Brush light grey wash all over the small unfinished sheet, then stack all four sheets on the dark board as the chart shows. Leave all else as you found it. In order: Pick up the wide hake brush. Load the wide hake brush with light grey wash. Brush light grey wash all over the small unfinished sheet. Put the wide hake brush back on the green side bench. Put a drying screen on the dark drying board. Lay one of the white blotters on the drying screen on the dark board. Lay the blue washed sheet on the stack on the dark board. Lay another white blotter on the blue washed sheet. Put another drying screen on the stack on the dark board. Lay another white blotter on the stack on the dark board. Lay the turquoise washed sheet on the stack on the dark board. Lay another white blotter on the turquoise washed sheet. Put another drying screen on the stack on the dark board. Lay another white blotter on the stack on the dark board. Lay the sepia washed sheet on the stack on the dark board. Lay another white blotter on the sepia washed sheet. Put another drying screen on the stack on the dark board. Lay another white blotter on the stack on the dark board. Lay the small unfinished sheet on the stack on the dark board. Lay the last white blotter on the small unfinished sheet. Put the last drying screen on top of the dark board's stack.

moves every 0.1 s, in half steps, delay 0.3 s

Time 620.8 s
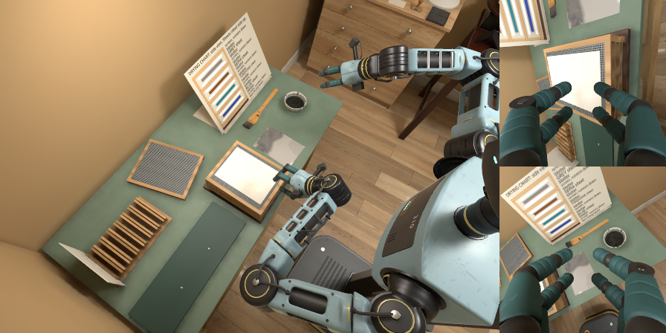C564 R581672417451574546585528545024t518480631i519520631m481519631r481480632e684646399 L545714348453575547554566448026t518521631i519479631m481479631r481521631e522681265

B490470470
B495485485
hold
hold
hold
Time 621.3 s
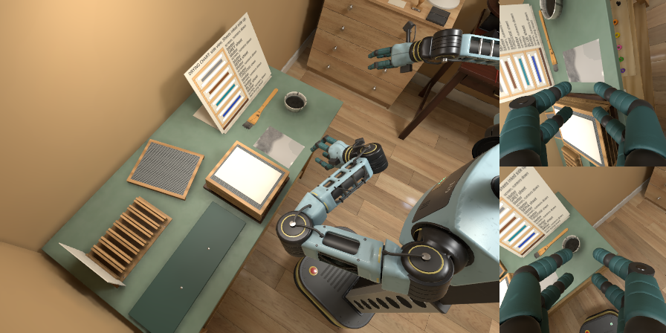C564 R617672434456574551589529534024t518480631i519520631m481519631r481480632e714645403 L572714370458575552547567442026t518521631i519479631m481479631r481521631e538681288

hold
hold
hold
hold
hold
